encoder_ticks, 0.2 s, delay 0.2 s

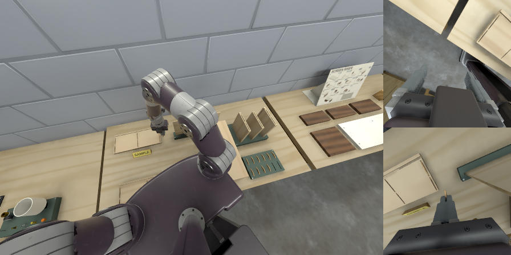R joints -13 37 32 91 0 20 -133, 426 -101 924, -1 -1 -100, -55 -84 1, 2. L joints 81 10 32 120 0 18 -81, 104 463 1025, 0 0 -100, 1 -100 0, 94. Torso joints 819. Base. Head -34 60. Camera -4 -36 1678, 41 -28 -87, -57 -82 0
1896,2468,2418,3089,2043,2271,534,2,2972,2159,2407,3416,2053,2257,1124,94,819,0,0,2048,1656,2732

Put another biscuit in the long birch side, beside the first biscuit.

1852,2692,2373,2879,2044,2292,423,0,2972,2158,2407,3417,2053,2257,1123,94,819,0,0,2048,1656,2732
